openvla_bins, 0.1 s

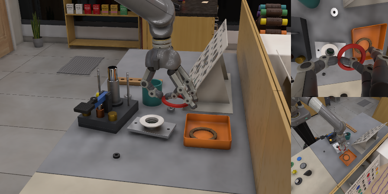R 63 2 1169, 7 91 41, 93 9 -36, 5, tips 0 -17 158, 30 94 176, 0 12 161, -30 105 172. Base. Camera 625, -2 -91 -42

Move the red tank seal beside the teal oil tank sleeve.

124 120 144 128 139 134 0 128 128 128 128 128 128 128 128 128 128 128 128 128 128 128
